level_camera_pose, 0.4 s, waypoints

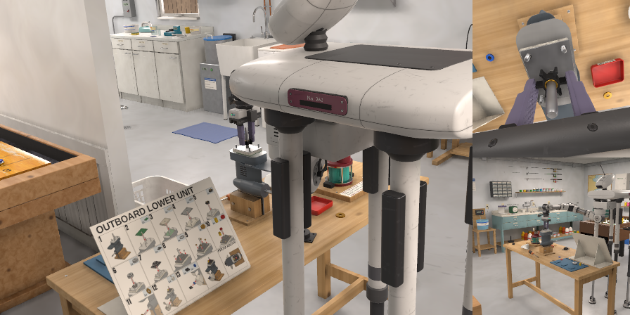R -3 570 1799, 0 100 0, 71 -1 70, 38. Base. Camera 858, -2 33 94, 100 7 0
R499643700500600500571499570038 B500500500

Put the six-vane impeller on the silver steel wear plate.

R499647700500600500571500570053
